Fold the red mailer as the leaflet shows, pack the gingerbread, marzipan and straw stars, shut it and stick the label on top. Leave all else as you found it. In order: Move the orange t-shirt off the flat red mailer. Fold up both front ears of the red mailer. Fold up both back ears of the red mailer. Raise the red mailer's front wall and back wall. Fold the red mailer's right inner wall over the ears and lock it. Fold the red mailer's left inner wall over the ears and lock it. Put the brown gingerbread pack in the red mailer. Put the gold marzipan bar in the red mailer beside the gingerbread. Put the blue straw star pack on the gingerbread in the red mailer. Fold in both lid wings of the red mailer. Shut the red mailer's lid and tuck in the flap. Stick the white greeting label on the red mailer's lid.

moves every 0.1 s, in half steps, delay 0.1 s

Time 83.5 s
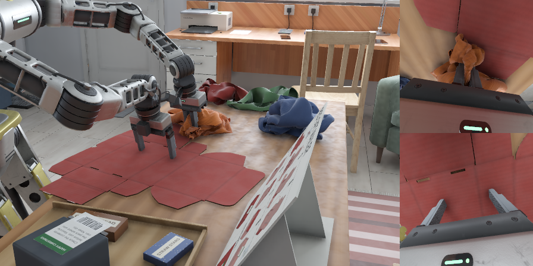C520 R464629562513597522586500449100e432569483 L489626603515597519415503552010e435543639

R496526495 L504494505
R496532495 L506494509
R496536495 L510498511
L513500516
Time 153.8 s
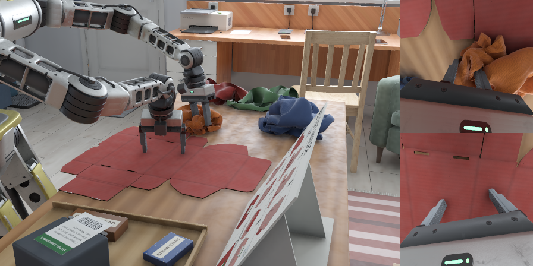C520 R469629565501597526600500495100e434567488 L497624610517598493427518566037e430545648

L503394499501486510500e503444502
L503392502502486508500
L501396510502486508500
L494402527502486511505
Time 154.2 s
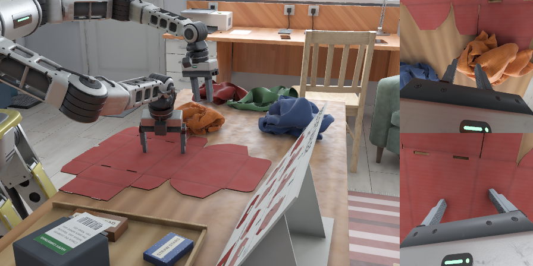C520 R469629565502597526600500495100e434567488 L498602610512599495420513558040e430535648

L489412550501486510500
L484428571502488508503
L482450589502488508500e477476528
L484468597503486509500e476482525
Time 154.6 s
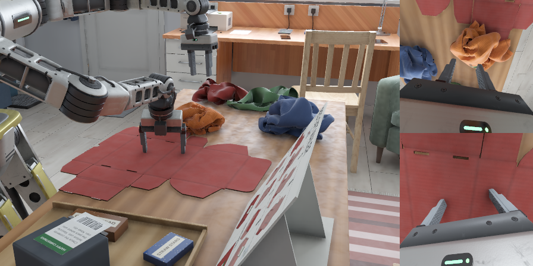C520 R469629565501597526600500495100e434567488 L495584622506600497414507550048e427528652

L487480604503486509500e479490522
L487488599502488508500
L492494564501492506500
L497498522501498503503
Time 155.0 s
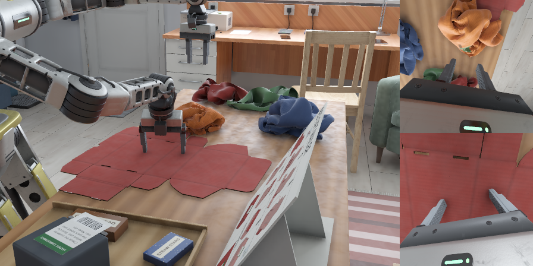C520 R469629565501597526600500495100e434567488 L492580643500600499409501542048e422525657

hold
hold
hold
hold
R500506500 L479540491501498498523
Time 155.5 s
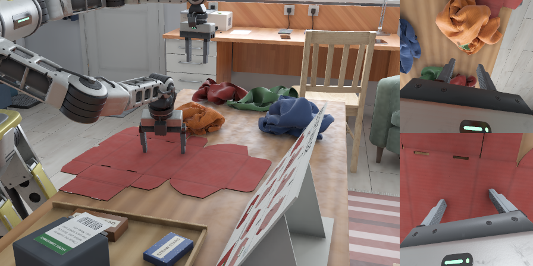C520 R469629565501597526600500495100e434567488 L492580644499600499409500542051e422526658

R500510500 L458580484501498498539
L449598486500498500500
R500512500 L457598486
L467602485499498502500e488528511
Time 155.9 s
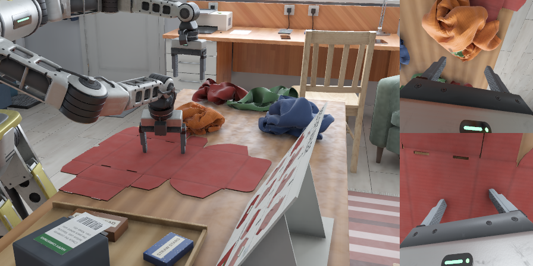C520 R469629565501596526600500495100e434567488 L484596641500600500408500540090e417531663

L477602487
L488594492500498500500
L495584497500498500500
L499570497
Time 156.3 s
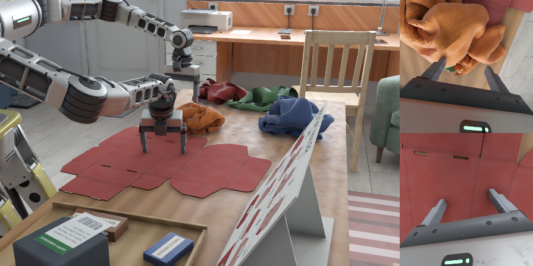C520 R469629565502597526600500495100e434567488 L479617639500600499408500539090e416537663

L501554498
L501530498
hold
L500502500500498500500
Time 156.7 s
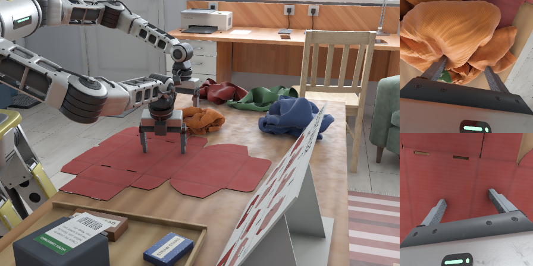C520 R469629565502597526600500495100e434567488 L479626638500600499408500539090e417542661

L500502500500498500490
L502502501500500500490
L502502501500500500490
L500502500499500502490
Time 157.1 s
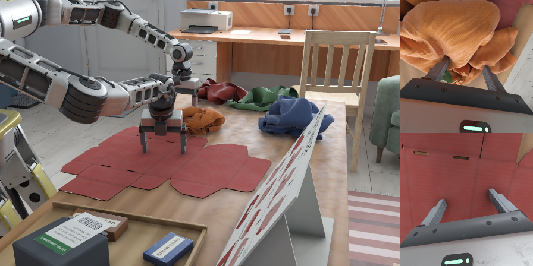C520 R469629565502597526600500495100e434567488 L479626638500600499408501538080e417542662

L500502500499500502490
L502500501500500500490
L502500501500500500490
L500502500500500500490
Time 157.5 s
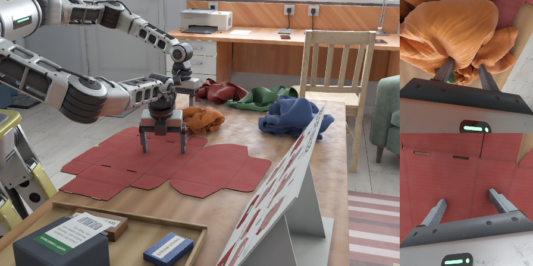C520 R469629565502597526600500495100e434567488 L479626638500600499408501538052e417543662

L500502500500500500490
L500502500500500500490
L502500501500500500490
L502502501502500501490
